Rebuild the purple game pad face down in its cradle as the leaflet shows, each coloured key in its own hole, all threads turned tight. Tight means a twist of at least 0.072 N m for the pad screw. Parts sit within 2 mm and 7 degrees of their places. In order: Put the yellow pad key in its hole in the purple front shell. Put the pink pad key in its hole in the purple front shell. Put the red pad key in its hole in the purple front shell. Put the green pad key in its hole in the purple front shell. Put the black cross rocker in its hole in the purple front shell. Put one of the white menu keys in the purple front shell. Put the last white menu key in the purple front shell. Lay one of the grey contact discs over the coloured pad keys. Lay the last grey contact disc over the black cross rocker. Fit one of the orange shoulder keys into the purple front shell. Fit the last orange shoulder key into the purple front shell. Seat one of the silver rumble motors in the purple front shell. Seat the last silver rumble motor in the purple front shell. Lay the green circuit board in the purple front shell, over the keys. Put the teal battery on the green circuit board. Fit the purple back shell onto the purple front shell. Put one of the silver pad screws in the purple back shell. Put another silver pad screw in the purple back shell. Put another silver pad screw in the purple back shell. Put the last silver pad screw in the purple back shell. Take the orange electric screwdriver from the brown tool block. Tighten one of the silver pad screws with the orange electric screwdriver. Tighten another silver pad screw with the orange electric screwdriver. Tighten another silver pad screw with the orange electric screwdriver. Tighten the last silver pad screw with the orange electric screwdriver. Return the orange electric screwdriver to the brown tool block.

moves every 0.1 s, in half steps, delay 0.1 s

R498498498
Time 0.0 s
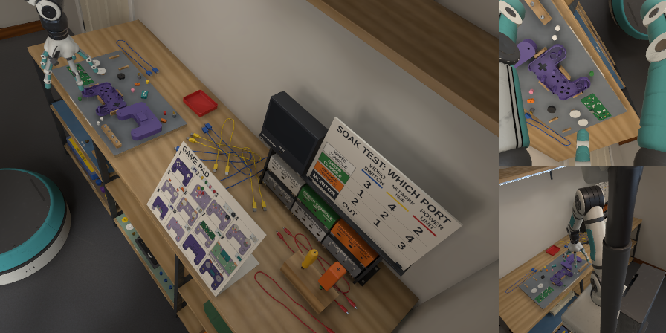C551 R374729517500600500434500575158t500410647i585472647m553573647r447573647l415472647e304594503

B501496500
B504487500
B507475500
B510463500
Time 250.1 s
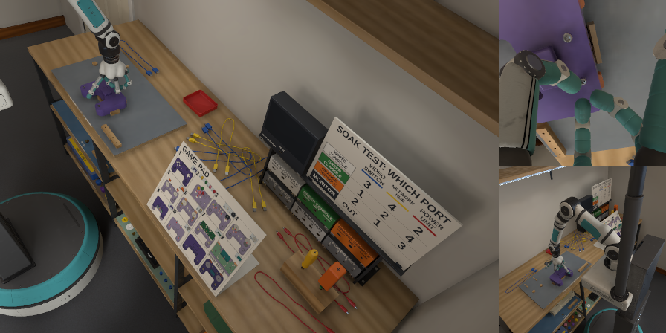C551 R401775556500600500587500450016t500484633i609465633m510513633r490513633l388464629e366625517

hold
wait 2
Ri502499498
Rt500491507i499500501m505507507r495507506l503501503
Rt500472515i491503507m518526516r482525516l512504509
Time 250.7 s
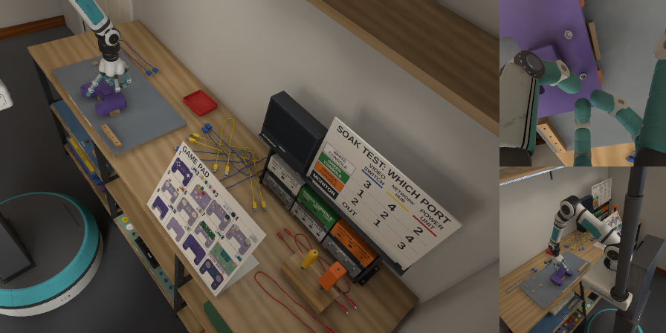C551 R401774556500600500587500450017t500484633i609465633m510513633r490513633l388464629e366624517

Rt500445516i482506511m530542516r470542516l521507514
Rt500440508i479507512m537551507r463551507l523507514
Rt500457499m528538498r472539498
Rt500477496
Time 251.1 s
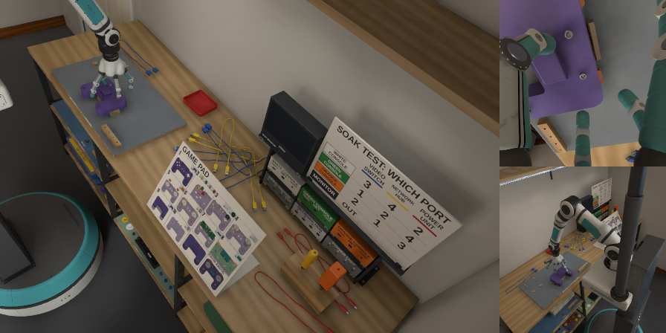C551 R401774556500600500587500450132t500425650i591471645m543559651r457559651l408470644e366624517

Rm506508497r494508497
Rt500496499
hold
R502494492t500509500i497501500m498497500r502498500l504501501
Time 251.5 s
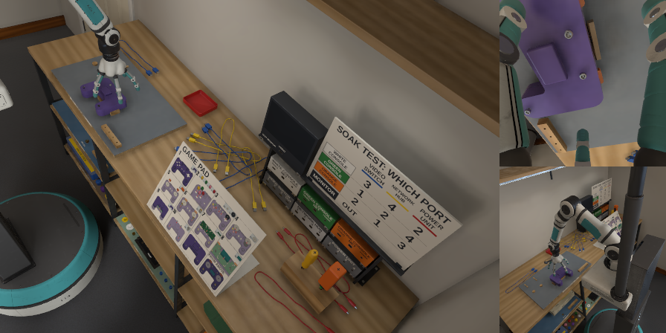C551 R401774556500600500587500450158t500410647i586472646m553573647r447573647l414472646e366624517

R505482478t500513500i493502500m496494500r504495500l507502501
R507468460502500500500i491503500m494492500r506492500l510503500
R510454444t500508500i490503500m494492500r506492500l510504500
R512446430t500505500i490503500m494492500r506491500l510503500
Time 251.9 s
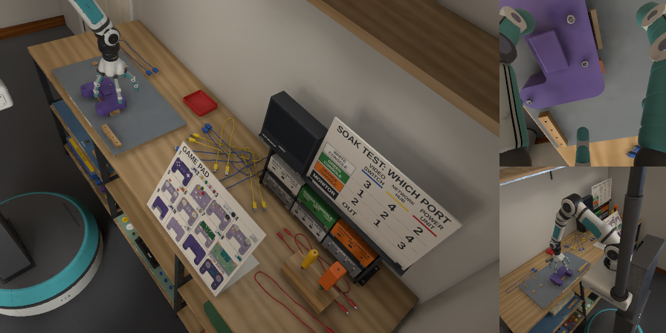C551 R403769550500600501587500450144t500423647i578475647m548565647r452566647l423475647e365618510

R514440420t500504500i490503500m494492500r506491500l510503500
R516436416t500504500i490503500m493491500r506491500l510503500
R516434416t500505500i489503500m493491500r507491500l510504500
R516436418t500506500i489503500m494491500r507491500l510504500
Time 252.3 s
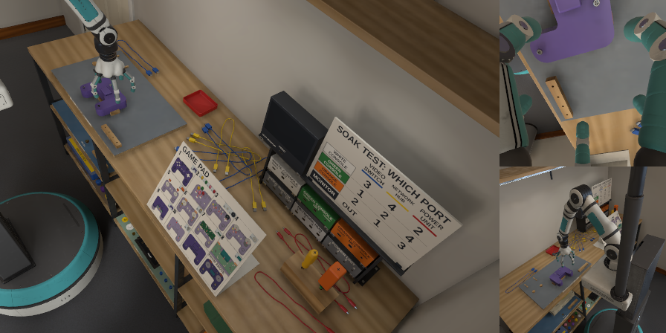C551 R406756533500600501587500450123t500429647i566479647m540555647r460555647l434478647e362606496

R516436418t500507500i489504500m494491500r507491500l510504500
R516434416t500507500i489504500m493491500r507491500l511503500
R516434416t500508500i489504500m493491500r507491500l511503500
R514436418t500508500i489504500m493491500r507491500l511503500
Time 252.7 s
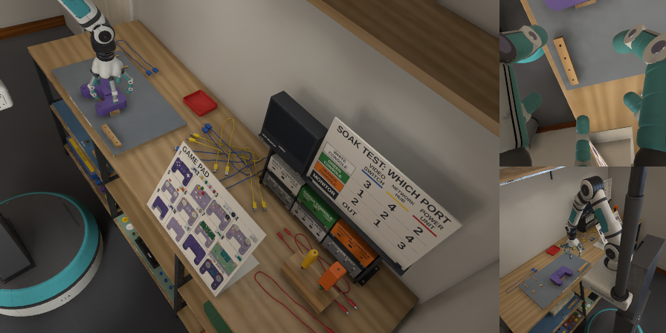C551 R410741515500600501587500451100t500437647i553483647m533545647r468545647l447483647e354597482

R514436418t500509500i489504500m493490500r507490500l511504500
R516438422t500509500i495502500m497496500r503495500l506502500
R514446430t500510500i495501500m497495500r503495500l505502500
R512454442t500510500i496501500l504501500
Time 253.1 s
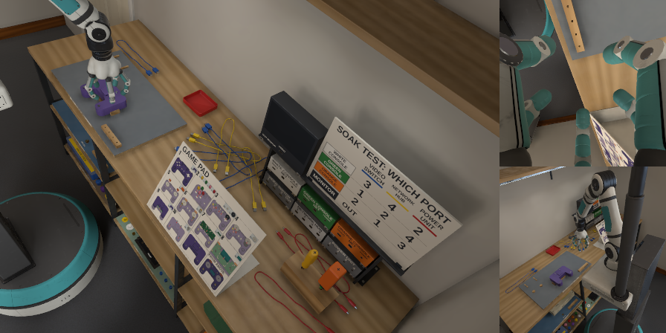C551 R413729499500600501587500451079t500446647i543486647m526536647r474536647l457486647e348592474

R507466456t500506500
R505478470t500506500
R502490486t500504499i496501499m497496499r503496499l505502499
R500496496i500500499m499500500r500500499l501500500
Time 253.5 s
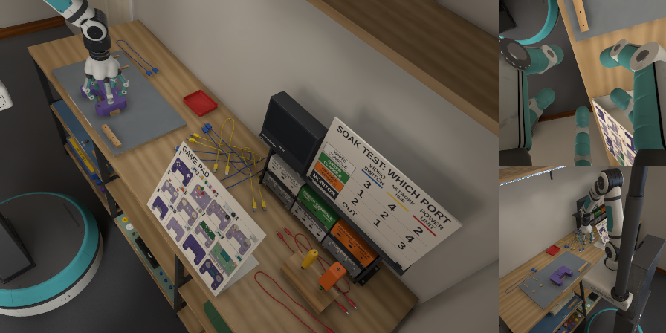C551 R415721489500600501587500450068t500457647i539487647m525533647r476533647l461487647e342590469

Ri501500500
Rr499502500
Rl499500500
hold
R498500500
hold
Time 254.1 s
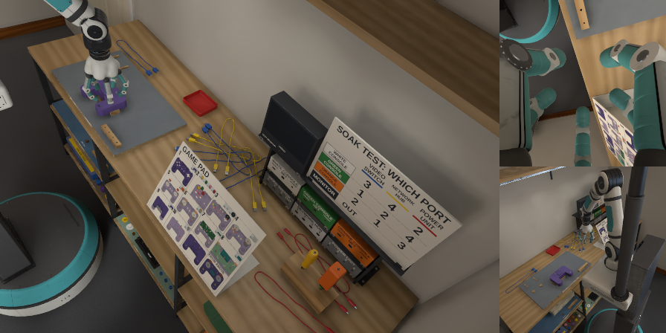C551 R415721489500600500587500450066t500459646i539488647m524533647r476533646l461487647e342590469

hold
hold
B500498500
B500493500
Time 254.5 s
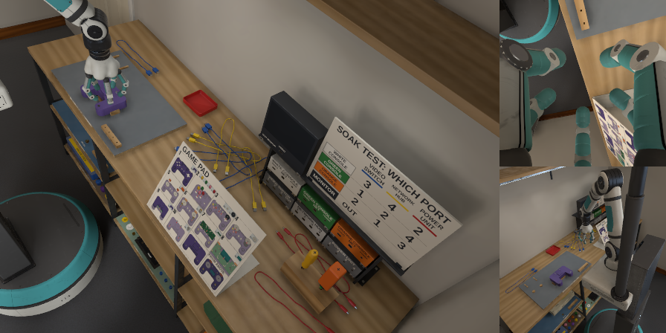C551 R415721489500600500587500450066t500459646i539488647m524533647r476533646l461487647e342590469

B499487500
B499480500
B499474500
R502500496 B499469500
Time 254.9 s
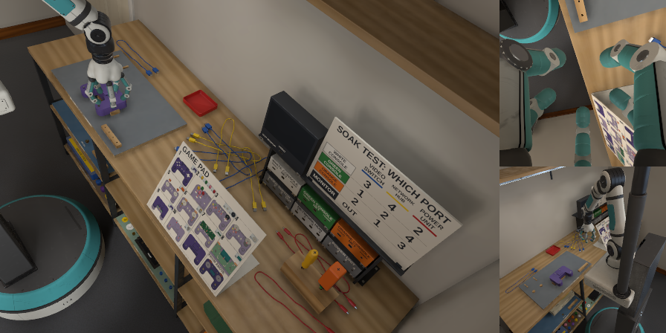C551 R420721483500600500587500450066t500459646i539488647m524533647r476533646l461487647e348590463

B499464500
B499459500
B499455500
B498451500
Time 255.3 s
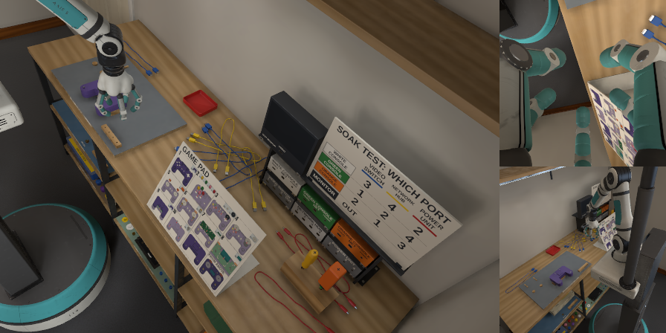C551 R430721471500600500587500450066t500459646i539488647m524533647r476533646l461487647e356590453

B498446500
B498442500
B498440500
B498437500
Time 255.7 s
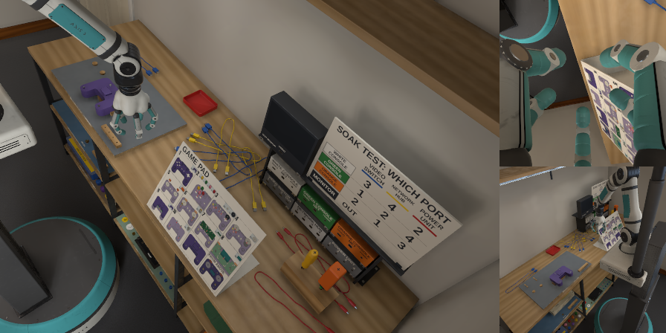C551 R448721449500600500587500450066t500459646i539488647m524533647r476533646l461487647e375590430

B498435499
B498434499
B498433500
B497432500
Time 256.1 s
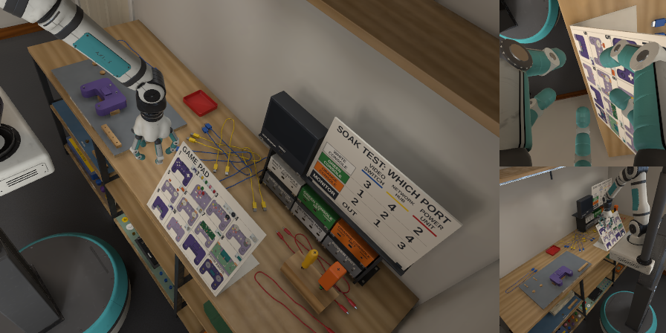C551 R467721427500600500587500450066t500459646i539488647m524533647r476533646l461487647e394590407

B497431500
B498432500
B498434500
B498435500
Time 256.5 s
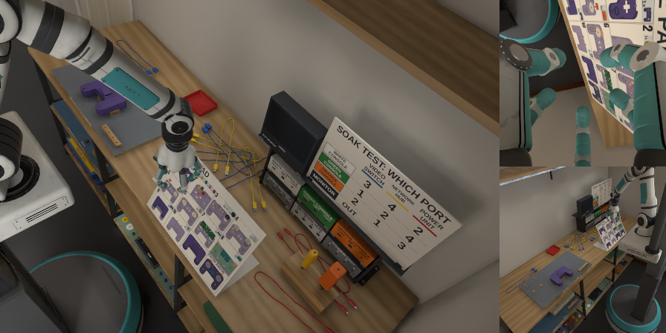C551 R486721403500600501587500450066t500459646i539488647m524533647r476533646l461487647e414590383

B498437500
B498440500
B498443500
B498446500
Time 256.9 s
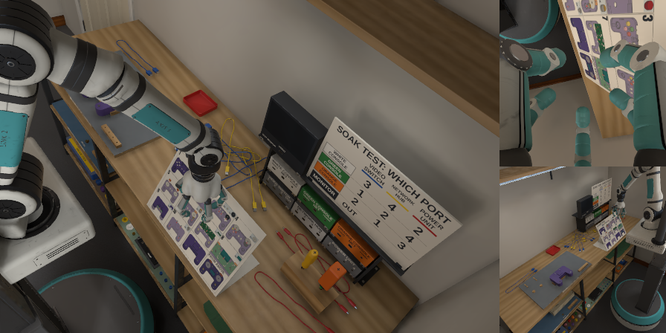C551 R504721382500600501587500450066t500459646i539488647m524533647r476533646l461487647e431590362

B498451500
B498455500
B499459500
B499464500
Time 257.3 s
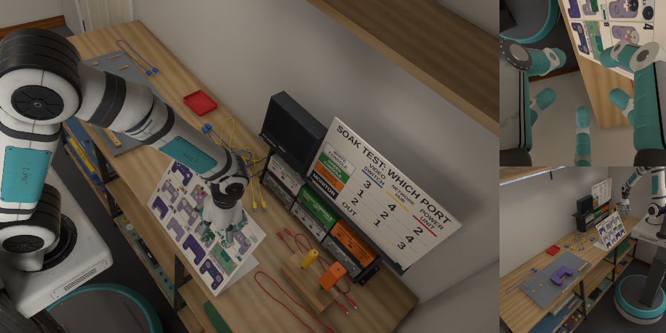C551 R515721368500600501587500450066t500459646i539488647m524533647r476533646l461487647e441590350

B499470499
B499476499
B499481500
B500487500
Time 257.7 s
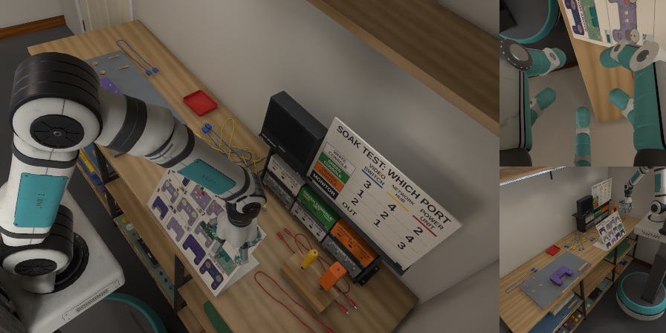C551 R524721357500600501587500450066t500459646i539488647m524533647r476533646l461487647e452590338

B500493500
hold
hold
hold
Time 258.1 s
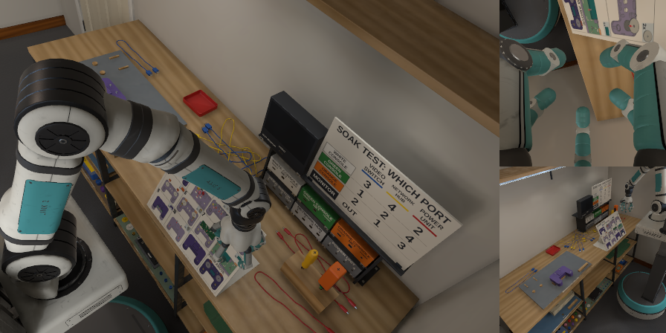C551 R525721356500600501587500450066t500459646i539488647m524533647r476533646l461487647e453590336

hold
hold
R508494498500490500500
R520488498500478500500
